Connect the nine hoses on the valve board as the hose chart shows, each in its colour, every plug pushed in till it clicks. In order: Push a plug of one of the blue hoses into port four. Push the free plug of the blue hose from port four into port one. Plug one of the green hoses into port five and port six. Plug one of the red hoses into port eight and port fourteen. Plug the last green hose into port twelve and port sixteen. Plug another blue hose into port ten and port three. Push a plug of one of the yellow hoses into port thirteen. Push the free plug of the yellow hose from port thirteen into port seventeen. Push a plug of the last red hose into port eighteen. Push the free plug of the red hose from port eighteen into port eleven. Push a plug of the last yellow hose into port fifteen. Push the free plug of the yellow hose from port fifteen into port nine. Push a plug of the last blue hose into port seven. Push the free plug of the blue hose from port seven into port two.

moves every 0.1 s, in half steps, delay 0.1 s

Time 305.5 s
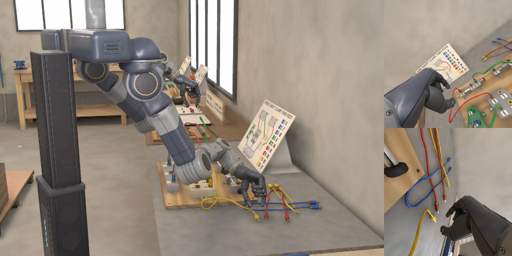C514 R554653591504570429600500505013t515527625i515567625m506543575r490540566l479539559e500606552 L499587710514599502402514487014t515473624i515432626m507456574r490459565l479461559e456594657

hold
hold
R499516498500498500500
R498532497500494500500
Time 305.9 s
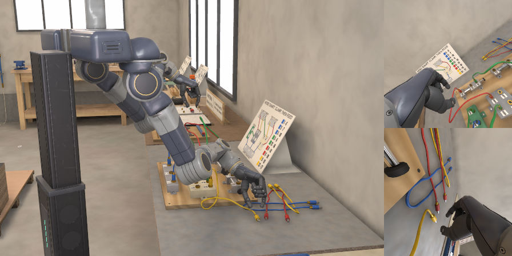C514 R554653591504570429600500505013t515527625i515567625m506543575r490540566l479539559e500606552 L499587710514599502402514487014t515473624i515432626m507456574r490459565l479461559e456594657

R498538497500494500500
R498538497502496499500
R499532498
R499524498500498500500
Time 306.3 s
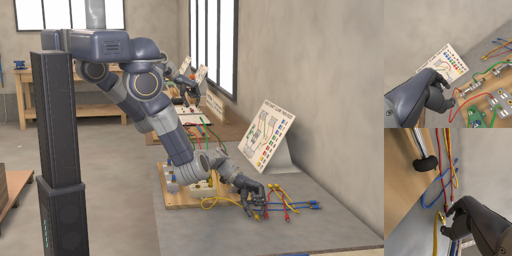C514 R554662590506570429600500509013t515527625i515567625m506543575r490540566l479539559e498607552 L499587710514599502402514487014t515473624i515432626m507456574r490459565l479461559e456594657

R497512500
hold
hold
Rt501506500i500496500
hold
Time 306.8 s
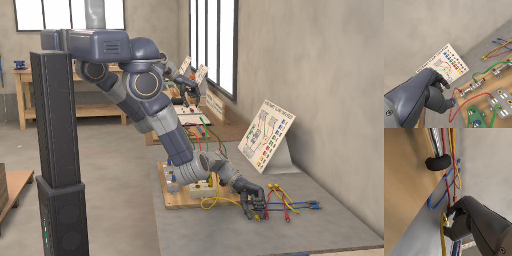C514 R554664591507570429600499509013t514527625i515567625m506543575r490540566l479539559e498607553 L499587710514599502402514487014t515473624i515432626m507456574r490459565l479461559e456594657

Rt501507500i500495500
Rt501506500i501494500
Rt501506500i501493500
Rt501506500i501492500
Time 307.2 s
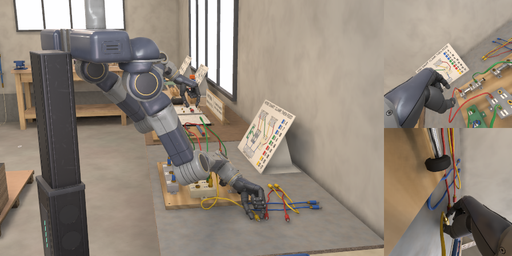C514 R555664591507570429600499509006t514533625i515565626m506543575r490540566l479539559e498607553 L499587710514599502402514487014t515473624i515432626m507456574r490459565l479461559e456594657

Rt501506500i502490499
R496504495t501502499i501493498
Rt501506497i502489496m500500499
Rt502511496i503485495m500500497r500500497l500500497
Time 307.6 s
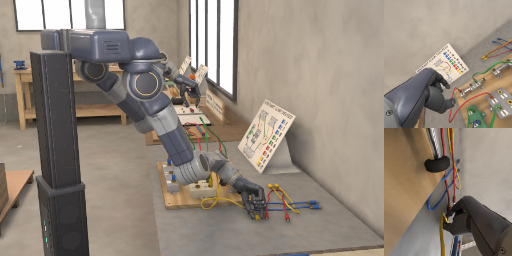C514 R555664591508570429600499510002t514537625i515563627m506543575r490540566l479539559e498607553 L499587710514599502402514487014t515473624i515432626m507456574r490459565l479461559e456594657

Rt502515495i503483495
Ri503483495m500500497r500500497
Rm500500497r500500497l501500498
Rm500500497r500500497l501501498
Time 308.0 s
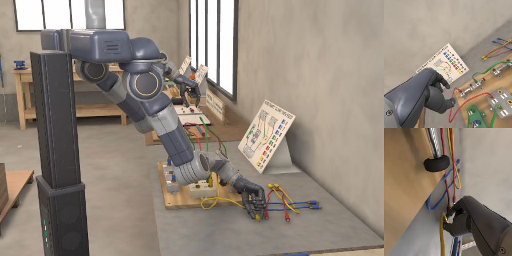C514 R555664591508570429600499510000t515538624i515562626m506544572r490540563l479539557e498607553 L499587710514599502402514487014t515473624i515432626m507456574r490459565l479461559e456594657

Rm500500497l501501498
Rt501513495m500500497r500500497l500500498
hold
R495502496t502516494i504480493m500500497r500501498l500500498 L499498496
R496488498507498502500t503527488i506469486m500500497e502500486 L505498489
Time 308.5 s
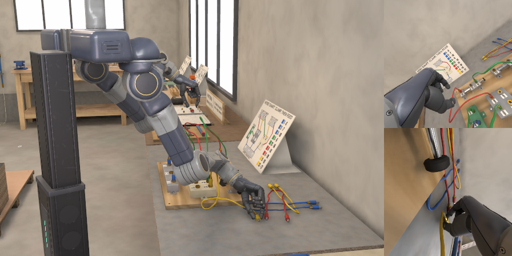C514 R555664591508570429600499510000t515538624i515562626m507544568r490540559l479540554e498607553 L499587710514599502402514487014t515473624i515432626m507456574r490459565l479461559e456594657

R497470500515494504500t504533483i507463481m500500497 L511498482
R502442503528486507500t504531485i505467483m500501497r499501499l500501499 L518498470
R506420508542480509500t503523490i504474489r499501498 L522498462
R509412516550476511500t503518493i503480492m500501498l500501498 L518498464
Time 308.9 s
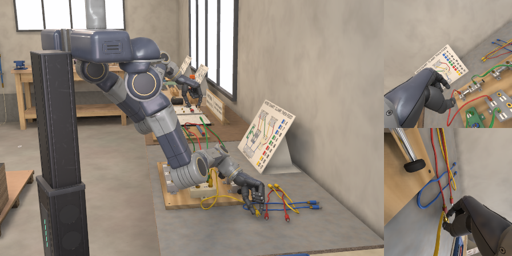C514 R555658592509578438599501515000t514538624i516561626m507544564r490541558l479540552e495608546 L502587707514599502402514487014t515473624i515432626m507456574r490459565l479461559e456594655

R512412526554474513500t504521491i503476490r500501499 L512498476
R512418543555474517500t504525489i503473488r500502499l500501499e499498478 L507500490
R508428558554472520500t505529487i504470486e524490485
R502440573551472522500t505531485i503467484
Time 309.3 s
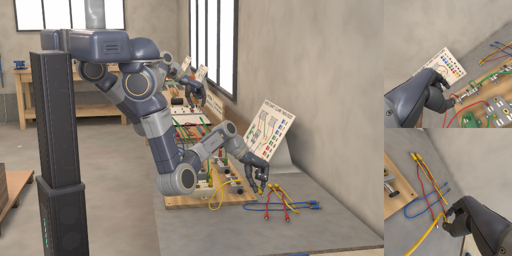C514 R557640599508597476594501534000t514538624i519561626m507545562r490542556l478542551e488610538 L505587701514599502402514487014t515473624i515432626m507456574r490459565l479461559e456595652

R491454586549474523500t507534482i506465481 L497498500
R482470597546476526500
R477484604543476528500i507465482
R472496605540478528500t507534483
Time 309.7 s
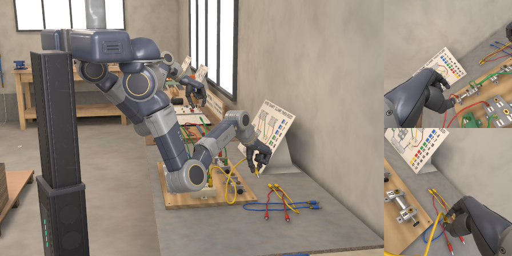C514 R556630619492599513585500553000t514538624i516561626m507545562r490543556l478542551e496608538 L506587701514599502402514487014t515473624i515432626m507456574r490459565l479461559e456595652

R468508605536480528500
R468518605534478530500
R468528602535478531500
R467538594532480531500
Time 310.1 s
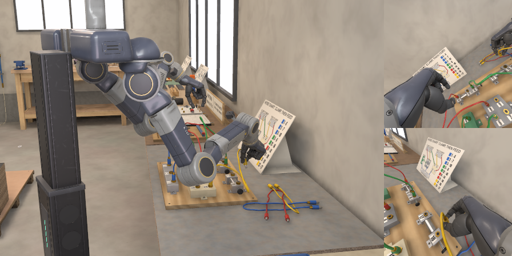C514 R550629641470589533576501565000t514538624i515561626m507545562r490543556l478542551e503604545 L505587701514599502402514487014t515473624i515432626m507456574r490459565l479461559e456595652

R470544581526484528500
R478540558516490518500t505534483i507464481
R483532535509494508500
R488520514504498505500
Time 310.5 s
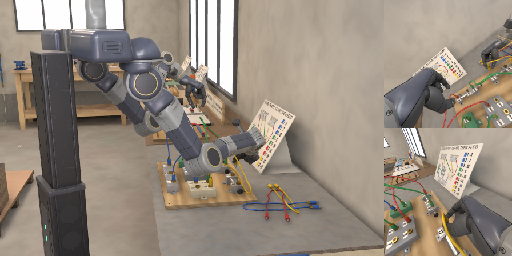C514 R543637662446571546565500576000t514538624i515561626m507545562r490543556l478542551e507601556 L505587702514599502402514487014t515473624i515432626m507456574r490459565l479461559e456595652

hold
Rt506527488i505470486
Rt506519493i503478491r500501499
R497500500t506516495i503481493
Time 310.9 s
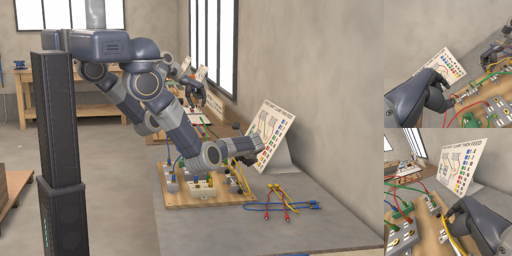C514 R542640664444569547564500577000t511538624i516561626m507545562r490543556l478542551e507601558 L505587701514599502402514487014t515473624i515432626m507456574r490459565l479461559e456595652

Ri503481493
R497502500498500501500t505515495i502483494
R498508497495500506500t504514496i500484495
R496512495493500510500t504513496i501485495
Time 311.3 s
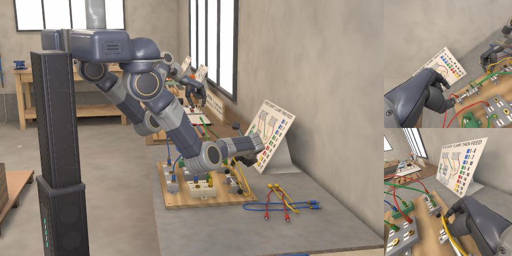C514 R542640664444569546564501577001t512537624i517560626m507545562r490544555l478542550e507601558 L505587702514599502402514487014t515473624i515432626m507456574r490459565l479461559e456595652

R496514498494500512500i502486495r500499500
R496514498494500509500t504513496i502486496
R498512497i502487496
R499510498e508494504
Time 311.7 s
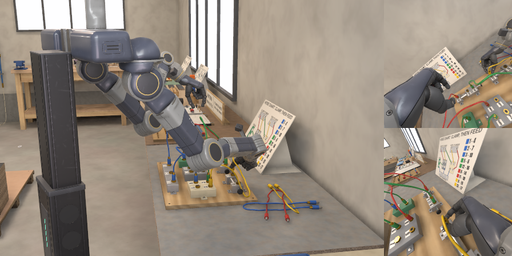C514 R542643664439566543564509577002t512536625i516560626m507545562r490543555l478542550e508599560 L505587702514599502402514487014t515473624i515432626m507456574r490459565l479461559e456595652

R497510500
R499510498
R496510498t503514496i502485495
R496510498t502516495i502483494
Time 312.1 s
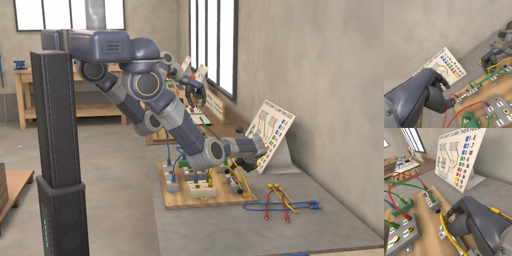C514 R542645664439566543564509576002t513536625i516560626m507545562r490543555l478542550e509598561 L505587701514599502402514487014t515473624i515432626m507456574r490459565l479461559e456596652

Rt503518494i503481493
Rt503520492i503480492
R493508498t503522491i504478491
Rt502523491i503477491
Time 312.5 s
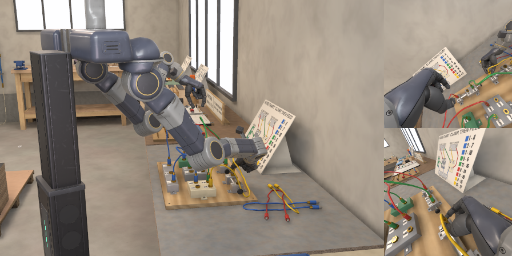C514 R542645664439566543564509576002t515536625i517560626m507545562r490543555l478542550e509598561 L505587701514599502402514487014t515473624i515432626m507456574r490459565l479461559e456596652

R495506496t503532486i503469485m500500501r500500501
Rt505536483i498466481
R497502500t509536482
R498512497t510536483i503466481
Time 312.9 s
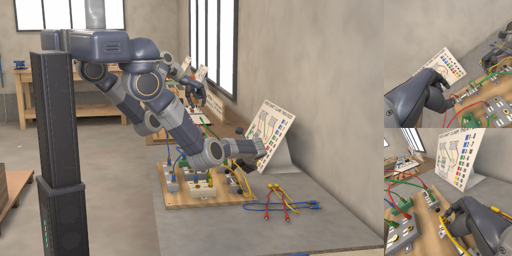C514 R542646663439566543564510577000t509537624i519558626m507545563r490543556l478542551e509599561 L505587701514599502402514487014t515473624i515432626m507456574r490459565l479461559e456596652

R499518496r500500499
R498520494
R497520492
hold
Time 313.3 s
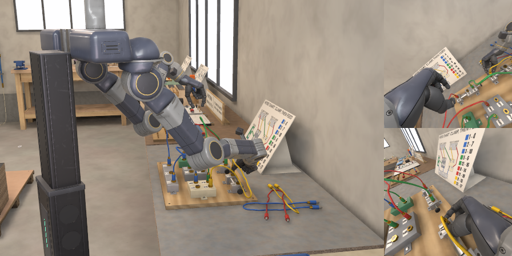C514 R542646664439566543564509577000t509537624i518557626m507545563r490543556l478542551e509598561 L505587701514599502402514487014t515473624i515432626m507456574r490459565l479461559e456595652

hold
hold
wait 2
R496520495t510539480i506464479
R496524495t510540479i506463478
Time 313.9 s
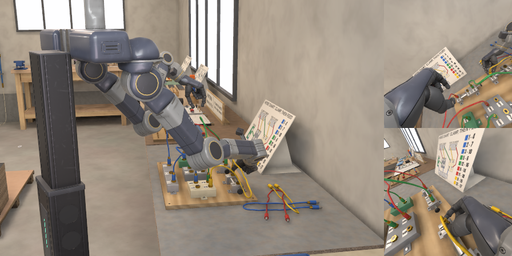C514 R542647663439566544564509577000t510536624i518557626m507545563r490543556l478542550e509599561 L505587701514599502402514487014t515473624i515432626m507456574r490459565l479461559e456596652

R496526495
R495528494
hold
R495526494
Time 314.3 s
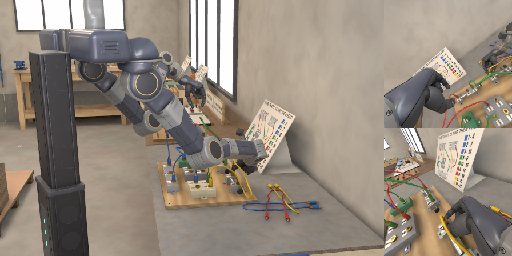C514 R542647663439566544564509576000t511536625i517557626m507545563r490543556l478542550e509598562 L505587701514599502402514487014t515473624i515432626m507456574r490459565l479461559e456595652

hold
hold
hold
hold
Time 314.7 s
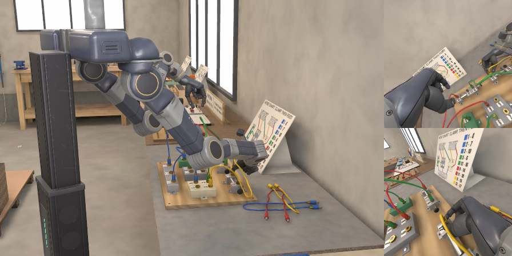C514 R543647663439566544564509576000t512536625i517557626m507545563r490543556l478542550e509598562 L505587701514599502402514487014t515473624i515432626m507456574r490459565l479461559e456595652

hold
hold
R493510500491500492500t508540479i506464478
R492498503487500485500t506529487i504473487m500500502r500499502l501499502
R492496506482500479500t504510496i500492496m500499506r500498506l501499503
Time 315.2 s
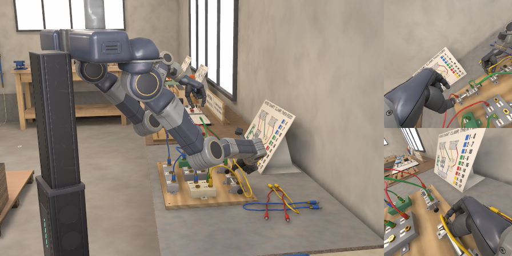C514 R542647664440568542564509576000t512536625i517557626m507545563r490543556l478542550e509598561 L505587701514599502402514487014t515473624i515432626m507456574r490459565l479461559e456595652

R492494506480500473500t504496500i499504500r500497507l501498508
R491486504478500467500t504496500i499506500m500499508r500499508l500498505
R490478503474500462500t504496500i499506500l500499502
R490474503473498460500m500499504l500500502
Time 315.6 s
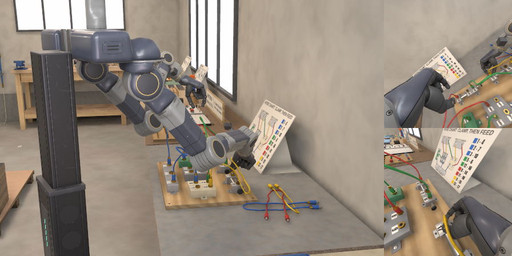C514 R542646664458586529566507575006t514531625i516562625m507544571r490540564l479540557e510598559 L506587702514599502402514487014t515473624i515432626m507456574r490459565l479461559e456596652

R491476504472498458500t502498499i499501500m499500502l500500502e519478519
R489486505471500457500i500499500e517478527
R491494504473500460500t500504500i500497500
R494496502485500476500t499503500i500495500
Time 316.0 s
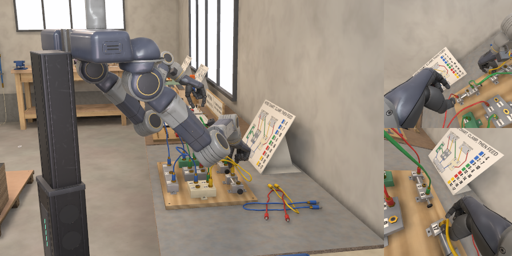C514 R541642665488599508567502574009t516530624i515563625m506544574r490541566l478539559e513594562 L505587701514599502402514487014t515473624i515432626m507456574r490459565l479461559e456595652

R497496500494500492500i500495500
Rt500504500i501495500
Ri501495500
Ri500495500
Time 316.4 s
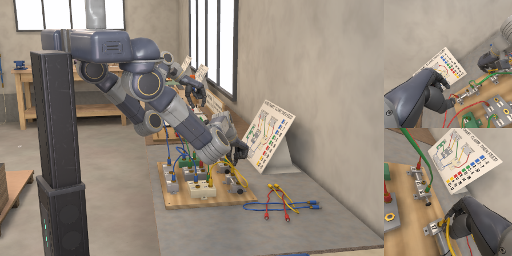C514 R541642665494600503567501574002t515534624i516558625m506544574r490541566l478539559e514593565 L505587702514599502402514487014t515473624i515432626m507456574r490459565l479461559e456596652

Rt500499500i500498500
Rt501505499i501493498
Rt501511497i502489496m501500497r500500497l501500498
Rt501514496i502487495
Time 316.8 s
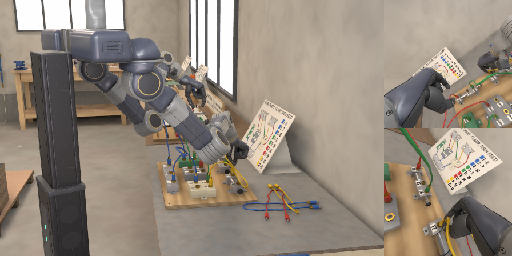C514 R541642665494600504567501574000t515535624i516555626m506544574r490541566l478539559e514593565 L505587702514599502402514487014t515473624i515432626m507456574r490459565l479461559e456596652

R496502498m500500497l501501497
R498508497m500500497r500500497
R498514497m500500497l500500498
R498520494m500500497r500500497l500500498
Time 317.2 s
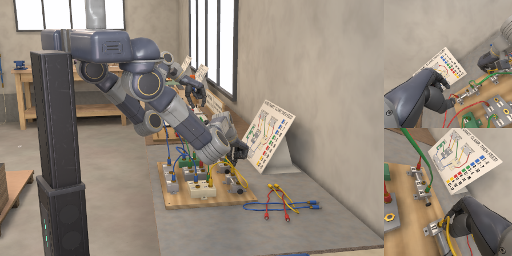C514 R541642665495600504567501574000t515537624i516555626m506544570r490541562l479540556e514593565 L505587701514599502402514487014t515473624i515432626m507456574r490459565l479461559e456596652

R497528492m500500497r500500497l500500498
R496534491
R497540490t501509497i502489496m500500497r500501497l500501498
R497544490t501506499i501492498r499501498
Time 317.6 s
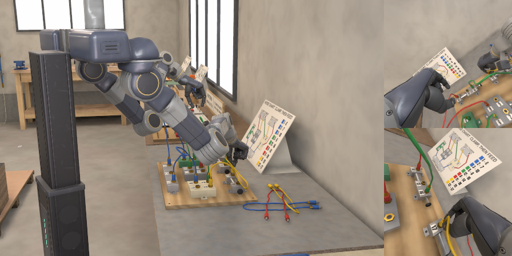C514 R541643665495600506567499574000t515537624i516555625m506544567r491540559l479540554e513594565 L505587701514599502402514487014t515473624i515432626m507456574r490459565l479461559e456595652

R497546490
R495544489m500500501r499501501l500500501
hold
hold
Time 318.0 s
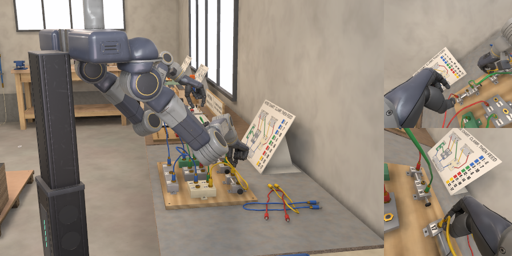C514 R542643665495600506567498574000t515537624i516555626m506544565r490542558l478541553e513594565 L505587701514599502402514487014t515473624i515432626m507456574r490459565l479461559e456595652

R495532489t501507498m500500501r500500501l501499501
R496522488
R497522490
hold
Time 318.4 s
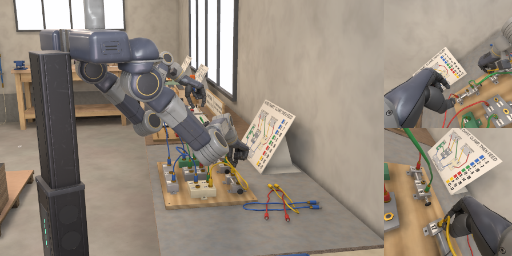C514 R542643665495600505567499574000t515537624i516555626m506544567r490542559l479540554e513594564 L505587702514599502402514487014t515473624i515432626m507456574r490459565l479461559e456596652

R493530488
R494540485
R494546485
R495550486
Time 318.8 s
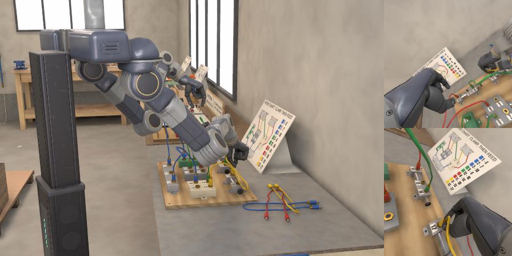C514 R542644664496600506567499574000t515537624i516555626m506544567r490542559l479540554e513595564 L505587701514599502402514487014t515473624i515432626m507456574r490459565l479461559e456595652

R492544489
R492544489
R492546489
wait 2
R494520495t501506499i501494498m500500501r500500501l500500501
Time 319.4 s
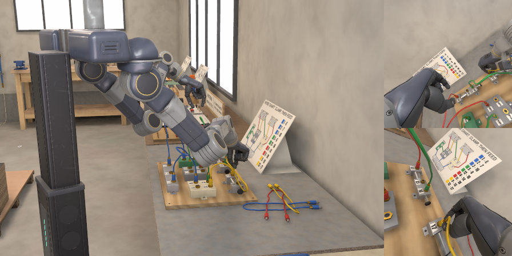C514 R542645664496600507567498574000t515536624i516555626m506544567r490542559l479540554e512595564 L505587701514599502402514487014t515473624i515432626m507456574r490459565l479461559e456595652

R497500502t500500499i500501499m500499503r500499503l500500502
R500494503t500493500i499509499m500498504r500498504l500499504e509488508
R499488498t501492500i499512500m500498504r500498504l500499504e508490501
R506478491t501493500i499512500m500499503r500499503l501499503e509492496
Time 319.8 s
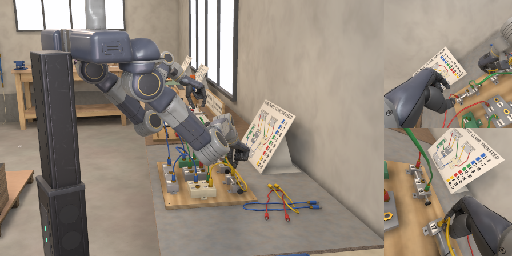C514 R542644665494600504567501574000t514534624i516555625m506543569r490541561l478540555e513594565 L506587702514599502402514487014t515473624i515432626m507456574r490459565l479461559e456596652

R513468483t501494500i500506500m500500502r500500502e511492492
R517452475i500502500m500501502e513490483
R518442470r500501501l500500501e515490479
R508446474e513492483
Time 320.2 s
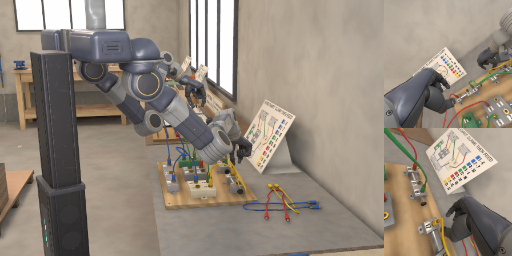C514 R545637662494600504567501574014t515526624i516567625m507542573r490540565l479539559e516592562 L505587702514599502402514487014t515473624i515432626m507456574r490459565l479461559e456595652

R495452479t500501500m500501501e509494488
R485436476e511490487
R482414469t500502500e517486485
R480400460e521482485
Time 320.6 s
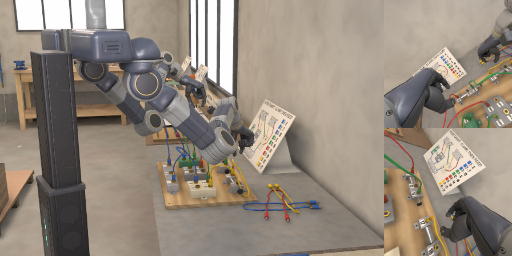C514 R545627657494600504567501574015t515525624i515567625m507543574r490540566l479539560e518591558 L505587701514599502402514487014t515473624i515432626m507456574r490459565l479461559e456595652

R482394451e524476485
R487396445e524472482
R491400440e525470484
R496404434e525472477
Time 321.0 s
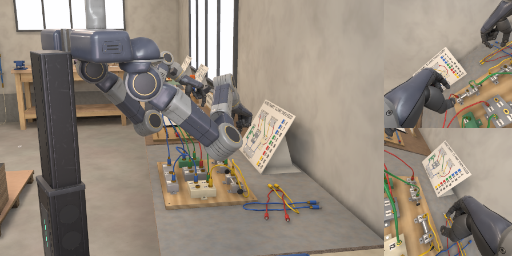C514 R541602646495600504567500574014t515527624i516567625m507543574r490540566l479539560e522587554 L505587702514599502402514487014t515473624i515432626m507456574r490459565l479461559e456595652

R502410424e524472472
R510422416497504500500e521472465
R517434408495508496500
R524452401489516488500
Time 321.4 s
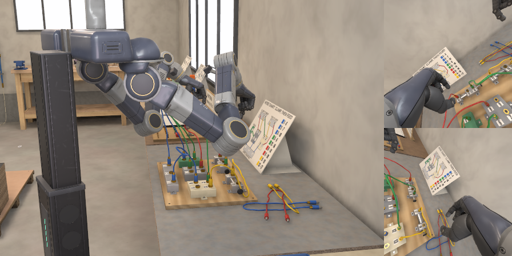C514 R542583630495600503568501573014t515527624i516567625m507543574r490540566l479539560e527581548 L505587702514599502402514487014t515473624i515432626m507456574r490459565l479461559e456595652

R530470399483526483500e517466443
R534494401477534479500e521442420
R538516403473538477500e519424407
R541538408472538478500e508432417
